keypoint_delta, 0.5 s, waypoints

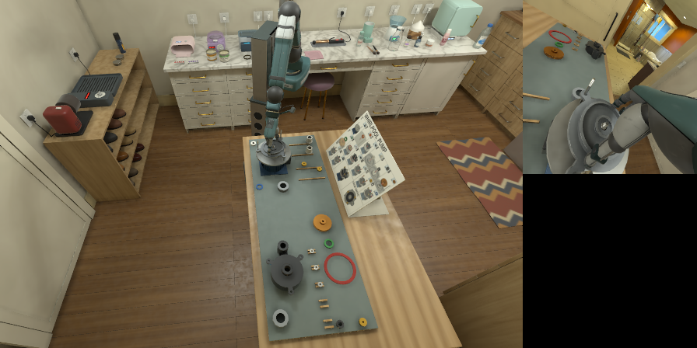R 53 886 885, 13 99 -4, -40 1 -92, 65, tips 15 -8 124, 15 100 125, 7 45 63. Base. Camera 1921, 0 78 63, 100 0 0

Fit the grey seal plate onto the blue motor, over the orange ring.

R499512501494500485507499513t500530503i501473503m500500500 B500500500
